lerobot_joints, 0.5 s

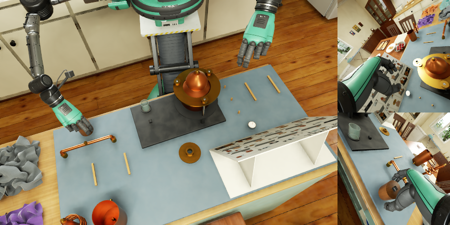R joints 107 80 -121 90 121 -44 -50, 485 -404 65, 0 0 -100, 73 68 0, 74, tips 15 2 124, 24 91 125, 6 91 125, -10 40 66, -21 39 59. L joints 133 69 -105 115 97 -61 20, 480 202 342, 13 -6 -99, -87 47 -14, 37, tips 16 -20 124, 24 -73 126, 6 -73 125, -9 -40 66, -21 -39 59. Torso joints 313. Base. Camera 999 -45 929, -52 -1 -85, 9 99 -7
{"right_j1.pos": 107.4, "right_j2.pos": 80.0, "right_j3.pos": -121.4, "right_j4.pos": 89.8, "right_j5.pos": 121.4, "right_j6.pos": -44.1, "right_j7.pos": -50.0, "right_grip.pos": 77, "right_thumb_x.pos": 14.8, "right_thumb_y.pos": 1.9, "right_thumb_z.pos": 124.4, "right_index_x.pos": 24.0, "right_index_y.pos": 91.0, "right_index_z.pos": 125.3, "right_middle_x.pos": 6.4, "right_middle_y.pos": 91.2, "right_middle_z.pos": 125.0, "right_ring_x.pos": -9.6, "right_ring_y.pos": 40.1, "right_ring_z.pos": 66.2, "right_little_x.pos": -21.1, "right_little_y.pos": 39.3, "right_little_z.pos": 59.5, "left_j1.pos": 133.0, "left_j2.pos": 69.4, "left_j3.pos": -105.5, "left_j4.pos": 114.7, "left_j5.pos": 97.1, "left_j6.pos": -61.1, "left_j7.pos": 19.6, "left_grip.pos": 39, "left_thumb_x.pos": 15.6, "left_thumb_y.pos": -20.3, "left_thumb_z.pos": 124.1, "left_index_x.pos": 24.3, "left_index_y.pos": -72.6, "left_index_z.pos": 125.5, "left_middle_x.pos": 6.3, "left_middle_y.pos": -72.9, "left_middle_z.pos": 125.4, "left_ring_x.pos": -9.5, "left_ring_y.pos": -40.4, "left_ring_z.pos": 66.1, "left_little_x.pos": -21.3, "left_little_y.pos": -39.3, "left_little_z.pos": 59.1, "t1.pos": 312.8, "forward.pos": 0.0, "left.pos": 0.0, "turn_left.pos": 0.0}

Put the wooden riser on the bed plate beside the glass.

{"right_j1.pos": 106.8, "right_j2.pos": 79.8, "right_j3.pos": -121.4, "right_j4.pos": 89.6, "right_j5.pos": 121.7, "right_j6.pos": -43.5, "right_j7.pos": -50.4, "right_grip.pos": 67, "right_thumb_x.pos": 14.8, "right_thumb_y.pos": 7.2, "right_thumb_z.pos": 124.4, "right_index_x.pos": 24.0, "right_index_y.pos": 85.7, "right_index_z.pos": 125.3, "right_middle_x.pos": 6.4, "right_middle_y.pos": 86.0, "right_middle_z.pos": 125.0, "right_ring_x.pos": -9.6, "right_ring_y.pos": 40.2, "right_ring_z.pos": 65.9, "right_little_x.pos": -21.4, "right_little_y.pos": 39.7, "right_little_z.pos": 59.1, "left_j1.pos": 133.0, "left_j2.pos": 69.4, "left_j3.pos": -105.5, "left_j4.pos": 114.7, "left_j5.pos": 97.1, "left_j6.pos": -61.1, "left_j7.pos": 19.6, "left_grip.pos": 39, "left_thumb_x.pos": 15.3, "left_thumb_y.pos": -20.0, "left_thumb_z.pos": 124.1, "left_index_x.pos": 24.2, "left_index_y.pos": -72.6, "left_index_z.pos": 125.6, "left_middle_x.pos": 6.3, "left_middle_y.pos": -72.9, "left_middle_z.pos": 125.6, "left_ring_x.pos": -9.5, "left_ring_y.pos": -40.5, "left_ring_z.pos": 66.3, "left_little_x.pos": -20.7, "left_little_y.pos": -39.4, "left_little_z.pos": 58.9, "t1.pos": 312.8, "forward.pos": 0.1, "left.pos": -0.1, "turn_left.pos": 0.0}
